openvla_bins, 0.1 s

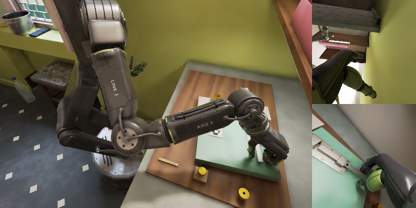R 324 162 509, 2 79 62, 96 15 -22, 27, tips 14 26 125, 23 67 126, 6 68 126, -10 41 64, -21 40 58. L -113 -273 1036, 44 -88 -18, -76 -47 45, 96, tips 15 12 123, 21 -106 124, 4 -106 125, -13 -107 122, -28 -104 102. Base. Camera 1344, -3 -70 -72

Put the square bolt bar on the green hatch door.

128 128 128 128 128 128 49 129 134 128 129 123 128 128 123 128 128 128 129 128 128 128 128 128 128 128 128 128 255 128 128 128 128 128 128 128 128 128 128 128 128 128 128 128 128 128 128
